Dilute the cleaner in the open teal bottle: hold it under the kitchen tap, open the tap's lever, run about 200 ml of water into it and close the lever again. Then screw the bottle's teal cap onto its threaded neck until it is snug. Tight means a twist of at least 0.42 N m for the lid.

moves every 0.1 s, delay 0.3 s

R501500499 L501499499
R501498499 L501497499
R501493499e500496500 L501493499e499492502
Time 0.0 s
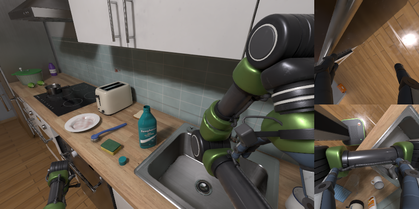C528 R553562289500600500488500599126t500425646i512574647m488574647e547586337 L375710375478588543507545411126t500575645i512426647m488426647e422644289

R501486499e500489500 L500486499e499485502
R501479498e500481500 L500478499e499477502
R501472498e500474500 L500471499e499473501
R501467498e500469500 L501466499e500472501
R500468499e500470500 L501467499e500471501
R500470499e500473500 L501469499e500471502
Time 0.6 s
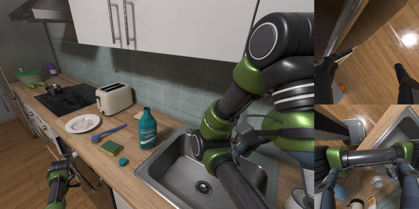C528 R553562289500600500488500599126t500425646i512574647m488574647e547585337 L375710375478588542507545411126t500575645i512426647m488426647e422644288

R500472499e500475500 L500471499e499471502
R501474499e500476500 L500473499e499471502
R501473499e500476500 L500472499e499471502
R501473498e500475500 L501472499e500471502
R501472498e500474500 L501471499e500471502
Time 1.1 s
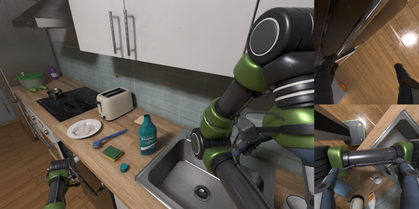C528 R553560289500600500488500599126t500425646i512574647m488574647e547584338 L375708375478588543507545411126t500575645i512426647m488426647e422644288

R501473498e500475500 L501472499e500471502
R501473499e500476500 L501472499e499471502
R501473499e500476500 L500472499e499471502
R501474499e500476500 L500473499e499471502
R501473499e500476500 L500473499e499471502
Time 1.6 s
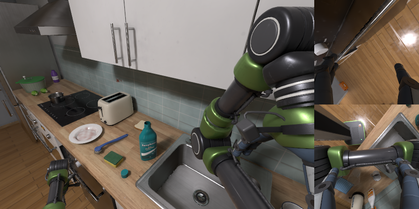C528 R553560289500600500488500599126t500425646i512574647m488574647e547583338 L375708375478588543507545411126t500575645i512426647m488426647e422644288

R501474498e500477500 L501474499e500471502
R501478498e500480499 L501477499e499471502
R501484498e500487499 L501483499e499475502
Le499483502
hold
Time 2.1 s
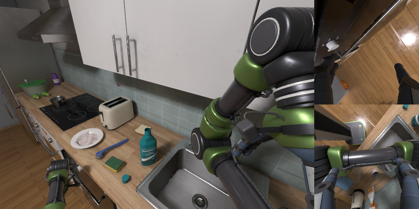C528 R553560289500600500488500599126t500425646i512574647m488574647e547584338 L374708375478588543507545411126t500575645i512426647m488426647e422644288

hold
hold
R495499499498503503500t500501500i500499500m500499500 L504492498503498499500
R489500499495506506500t500510500i500490500m500490500 L508487497506495498500
R481501500492510511500t500512500i500488500m500488500 L513479495509492496500
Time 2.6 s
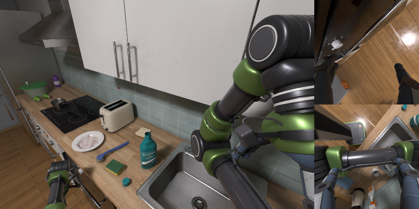C528 R553562289500600500488500599126t500425646i512574647m488574647e547586337 L375710375478588543507545411126t500575645i512426647m488426647e422644288

R475504502490514514500t500511500i500489500m500489500 L518473494512490495500
R468510506489519518500t500510499i500490499m500490499 L524467493515488494500
R463517510488523521500t500511500i500489500m500489500 L530461491518486493500
R460525515489526524500t500511500i500489500m500489500 L534456490519485492500
R460532520490529524500t500512500i500488500m500488500 L536454489519485492500
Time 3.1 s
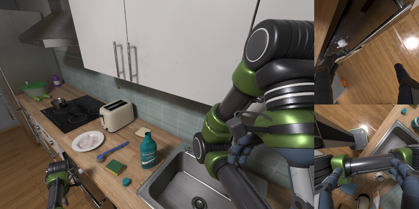C528 R547563289491599493496506600109t500436646i512562647m488562647e550589337 L378705374478585548515552416126t500575645i512426647m488426647e424649283

R462540526491531524500t500511500i500489500m500489500 L538453489519486491500
R464545533492532523500t500511500i500489500m500489500 L539454490518486491500
R470550539494533521500t500511500i500488500m500488500 L541455490517487490500
R478554544495534519500t500512500i500488500m500488500 L542456490516487490500
R490556547497535515500t500512500i500488500m500488500 L545459491516488489500
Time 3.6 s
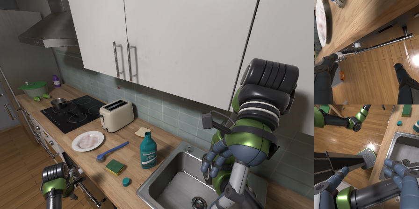C528 R530573295458590487527525593077t500452646i512546647m488546647e559612331 L390688371474573563536568436126t500575645i512426647m488426647e431658270

R503557548498536513500t500512500i500488500m500488500 L547462492516488489500
R518554548500535510500t500503499i500498499m500498499 L550466494516488489500
R531551547501534508500t500510497i500492498m500492498 L553470495515488488500
R542546544502532505500t500503500i500498500m500498500 L556476497515488487500
R549542541503531503500t500510498i500492499m500492499 L558481499514488487500
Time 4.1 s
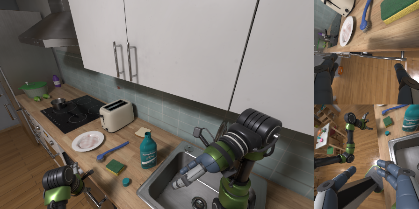C528 R521594314435576507557543571044t500469646i512530647m488530647e566644308 L408671368471561574556573462126t500575645i512426647m488426647e438663261

R555537537504530500500t500500501i500499501m500499501 L559486501514489486500
R559533533505529498500t500504499i500496499m500496499 L559489502514489486500
R563530529505528496500t500510497i500492498m500492498 L559492502515490485500
R566527525504527494500t500501500i500498500m500498500 L560493503515490485500
R567525523504526492500t500496502i500502501m500502501 L560495503514491485500
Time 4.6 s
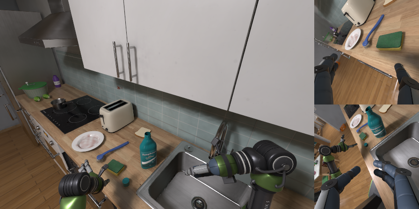C528 R537612333439570537578547541028t500478644i512523646m488523646e572659284 L430661368467550580573568487126t500575645i512426647m488426647e445666253

R568523523503526490500 L561495504514491484500
R567521525503526489500 L561497504514492484500
R566520528502525488500 L561497504515492483500
R563519534501525486500 L560497504515493483500
R559519540500524485500 L560497505515493482500
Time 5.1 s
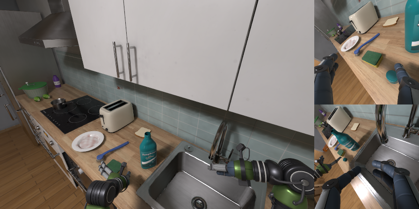C528 R564624345462571560591539512027t500478645i512522646m488522646e575663273 L454658370464541584585551511126t500575645i512426647m488426647e450667246

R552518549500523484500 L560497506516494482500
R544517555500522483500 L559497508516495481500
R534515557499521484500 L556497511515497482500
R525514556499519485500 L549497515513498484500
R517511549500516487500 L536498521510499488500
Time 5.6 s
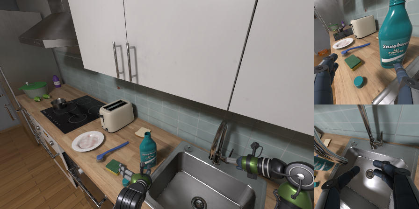C528 R590632360497574568595522480030t500476646i512523646m488523646e577662274 L478657373463532587592526529126t500575645i512426647m488426647e453667245

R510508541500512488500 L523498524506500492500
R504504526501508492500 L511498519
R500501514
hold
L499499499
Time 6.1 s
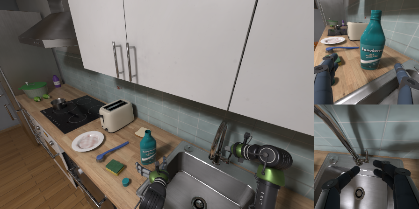C528 R602639381528572563590503456030t500476646i512523646m488523646e575659282 L497656380465525590593502535126t500575645i512426647m488426647e459666251

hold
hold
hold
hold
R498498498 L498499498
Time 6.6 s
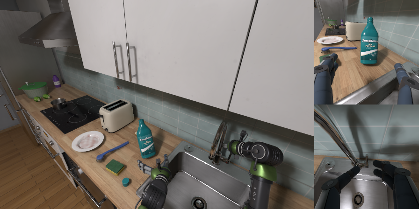C528 R603639385533571563588500453030t500476646i512523646m488523646e574659284 L498656383466524591594500535126t500575645i512426647m488426647e460665253

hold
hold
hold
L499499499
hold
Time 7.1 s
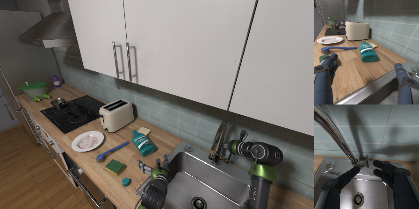C528 R602639385533571563588500453030t500476646i512523646m488523646e574659283 L498656383466525591594500535126t500575645i512426647m488426647e460665253

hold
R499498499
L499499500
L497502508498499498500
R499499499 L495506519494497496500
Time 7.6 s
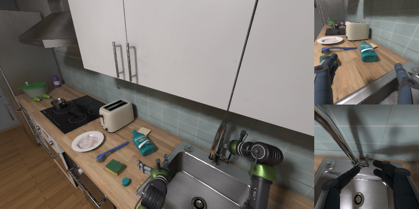C528 R602639384533571563588500453030t500476646i512523646m488523646e574659283 L498656383466525591594500535126t500575645i512426647m488426647e460665253

L492511533490495494500
L491515544487494492500
L489519552484493490500
L488520557482492488500
L487520558482492488500
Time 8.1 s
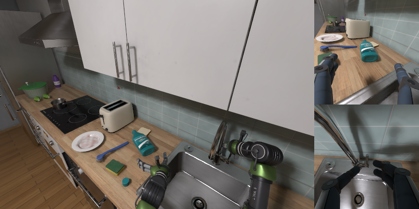C528 R602639385533571563588500453030t500476646i512523646m488523646e574659284 L497658388465530589593499537126t500575645i512426647m488426647e461664258

L487519556482492488500
L488517549484493490500
L490513541487494491500
L493509527491496494500
L496504514
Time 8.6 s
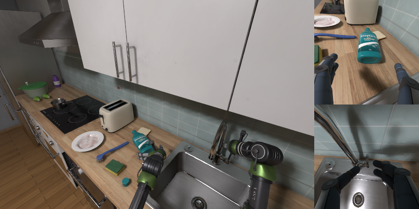C528 R602639384533571563588500453030t500476646i512523646m488523646e574659283 L492667410462555575588495548126t500575645i512426647m488426647e467652280

hold
hold
hold
hold
L499499499
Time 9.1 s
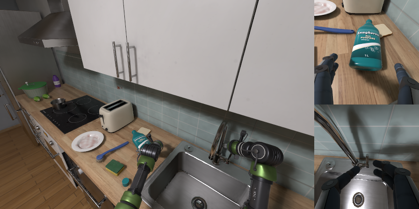C528 R602639384533571563588500453030t500476646i512523646m488523646e574659283 L490671421463567565584495554126t500575645i512426647m488426647e468642293

hold
L497501501t500495500i500505500m500505500
L494508507
L490515514500500499500t500495500i500505500m500505500
L487520520t500496500i500504500m500504500
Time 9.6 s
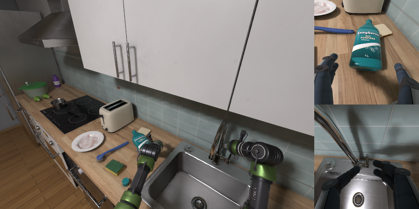C528 R602639384533571563588500453030t500476646i512523646m488523646e574659283 L490671421463567565584495553126t500575645i512426647m488426647e468642293

L486521522t500495500i500505500m500505500
L487519519501500499500
L489515514t500496500i500504500m500504500
Lt500496500i500504500m500504500
Lt500496500i500504500m500504500
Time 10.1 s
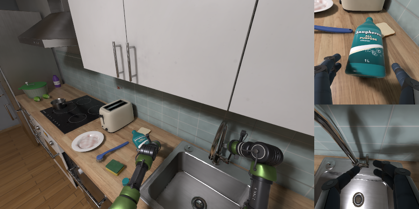C528 R602639384533571563588500453030t500476646i512523646m488523646e574659283 L486677427463567565584494554116t500568646i512434647m488434647e467637298

Lt500496500i500504500m500504500
Lt500496500i500504500m500504500
L499499499t500496500i500504500m500504500
Lt500496500i500504500m500504500
Lt500496500i500504500m500504500
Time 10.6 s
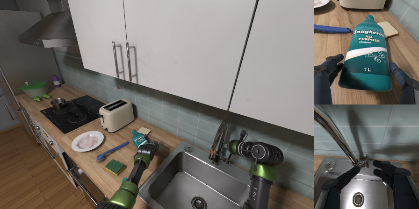C528 R602639384533571563588500453030t500476646i512523646m488523646e574659283 L484681431464567565584493553104t500561646i512440647m488440647e467633302

Lt500496500i500504500m500504500
Lt500496500i500504500m500504500
Lt500501500i500505500m500499500
Lt500497500i500502500m500502500
Lt500487501i500509501m500510501
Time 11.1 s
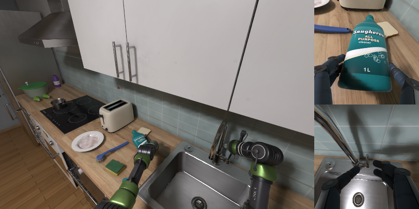C528 R602639384533571563588500453030t500476646i512523646m488523646e574659283 L484681431464567565584494553094t500556646i512445647m488445647e467633302

Lt500476499i500515500m500517500
Lt500474499i500519500m500520500
Lt500474498i500520499m500521499
Li500521499m500522499
L499498498
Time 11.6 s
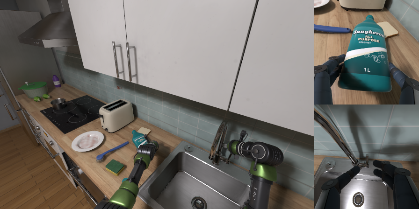C528 R602639384533571563588500453030t500476646i512523646m488523646e574659283 L484681431464567565584494553090t500554646i512447647m488446647e467633302

Li500521500
hold
hold
L501491492
L502483485499499501500
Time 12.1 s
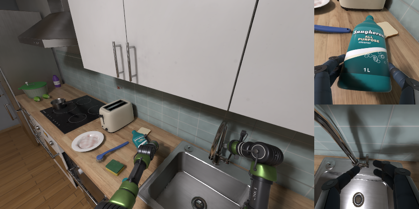C528 R602639384533571563588500453030t500476646i512523646m488523646e574659283 L484681431464567565584494553089t500553645i512447646m488446647e467633302

L505481473499498501500
L506484463499497501500
L509491450499496502500
L510495442499495502500
L511498437499495502500
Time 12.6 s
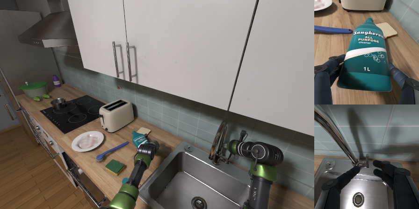C528 R602639384533571563588500453030t500476646i512523646m488523646e574659283 L485677428463567564584494554089t500553645i512447647m488446646e467637298

L511499435499495502500
L511499437498495502500
L510499442498495502500
L508500450499496502500
L507503459499497502500
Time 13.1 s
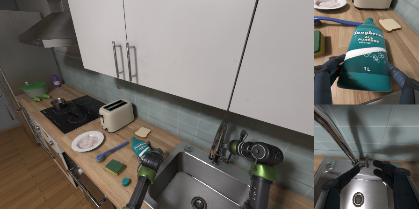C528 R602639384533571563588500453030t500476646i512523646m488523646e574659283 L489675406458567561581497559089t500553645i512447647m488446646e467652281

L506506468
L504508475499498501500
L503511481
L501512486
L501509491
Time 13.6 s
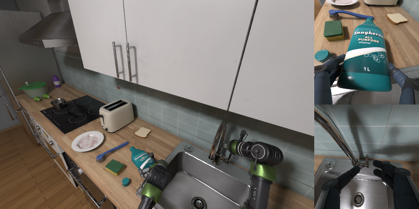C528 R602639385533571563588500453030t500476646i512523646m488523646e574659283 L493676386454567558578500563089t500553645i512447647m488446646e466659268

hold
hold
hold
hold
hold
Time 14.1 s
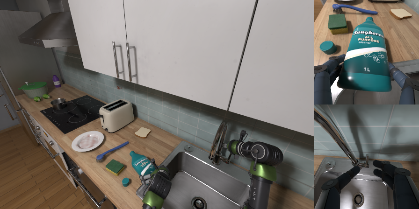C528 R602639385533571563588500453030t500476646i512523646m488523646e574659283 L494680381453567557577501564089t500553645i512447647m488446646e466661264

Lt500481499i500515500m500516500
L499500499t500493500i500505500m500505500
Lt500501500i500499500m500499500
Lt500502500i500498500m500498500
L499500499t500503500i500497500m500497500
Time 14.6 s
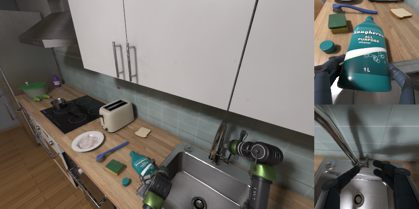C528 R602639385533571563588500453030t500476646i512523646m488523646e574659283 L494680381453567557577501564089t500553645i512447647m488446646e466661264

Lt500504500i500496500m500496500
Lt500510500i500491500m500492500
Lt500508500i500493500m500494500
Lt500505500
Li500499500
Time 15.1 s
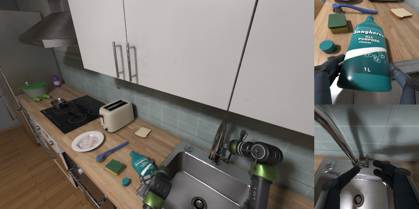C528 R602639385533571563588500453030t500476646i512523646m488523646e574659283 L494681381453567557577501564097t500557645i512444646m488443646e466661264

hold
hold
L499500500
L496499503496500496500
L493498507491500492500
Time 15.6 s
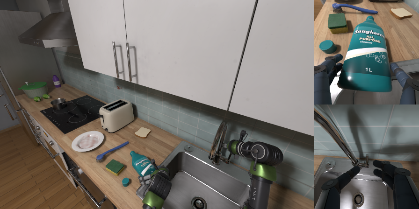C528 R602639385533571563588500453030t500476646i512523646m488523646e574659283 L494681381453567557577501564110t500564645i512437647m488437646e466661264

L489496511485500487500
L486496515480500484500
L484496518477500481500
L482496520475500479500
L481496520473501478500
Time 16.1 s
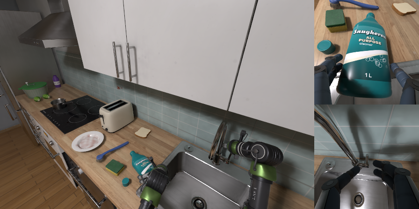C528 R602639385533571563588500453030t500476646i512523646m488523646e574659284 L492681383457575551577501564110t500564645i512437647m488437646e465659268

L481497520473501477500
L481498520473501477500
L481500520474500478500
L482500519475500479500
L483500517477500481500
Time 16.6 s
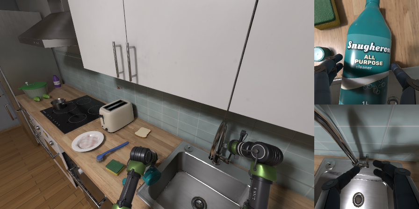C528 R602639384533571563588500453030t500476646i512523646m488523646e574659283 L486681390482596521578501563110t500564645i512437647m488437646e462649286

L486500514481500484500
L489500510485500487500
L493500505491500492500
hold
hold
